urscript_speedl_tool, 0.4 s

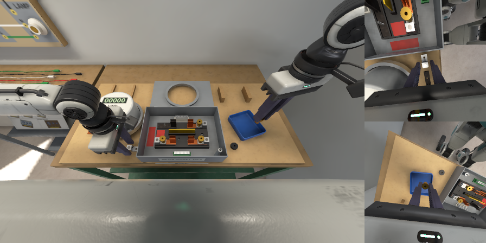R 267 334 234, 0 100 1, -96 0 -27, 22. L -203 440 166, 0 100 0, 0 0 -100, 34. Base. Head 0 57. Camera 476, 0 84 54, 100 0 0

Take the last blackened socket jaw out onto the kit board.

speedl(in_tool([0.000, 0.000, 0.000, 0.00, 0.00, 0.00]), a=5) # right
rq_move(255) # right
speedl(in_tool([0.020, -0.011, -0.127, 0.00, 0.00, 0.00]), a=5) # left
rq_move(200) # left
set_base([0.000, 0.000, 0.000])
set_head([0.00, 0.00])
